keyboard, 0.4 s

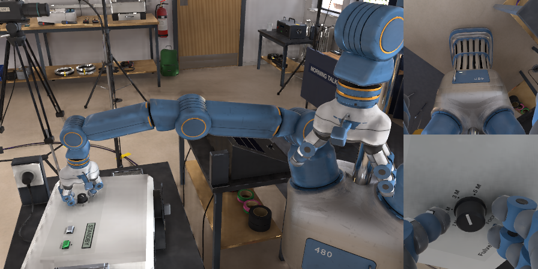R -354 644 873, -11 99 11, -85 -4 -52, 33, tips 0 -29 116, 15 27 117, -15 26 117. L 228 313 497, 0 100 0, -86 0 50, 115, tips 0 72 116, 15 -71 117, -15 -71 117. Camera 1658, 0 46 89, 100 0 0

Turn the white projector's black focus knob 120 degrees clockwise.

R> d4 r26 s1 z27 thumb 0 -7 0 index 0 7 0 middle 0 7 0
